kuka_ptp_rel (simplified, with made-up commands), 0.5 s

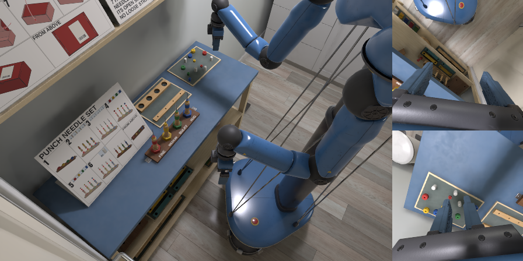R joints 46 9 105 0 -113 -49, 356 -503 190, 0 0 -100, -5 100 0, 26. L joints -11 -10 123 0 -113 11, 353 160 177, 0 0 -100, 0 100 0, 94. Torso joints 831. Base. Camera 472 628 1143, -2 -55 -84, -100 -1 3

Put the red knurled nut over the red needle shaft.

R: PTP_REL {A1 3.12, A2 6.84, A3 -10.60, A4 0.00, A5 3.75, A6 4.35}
R: GRIP(40.7)
L: PTP_REL {A1 -0.36, A2 0.05, A3 0.01, A4 -0.10, A5 -0.07, A6 0.32}
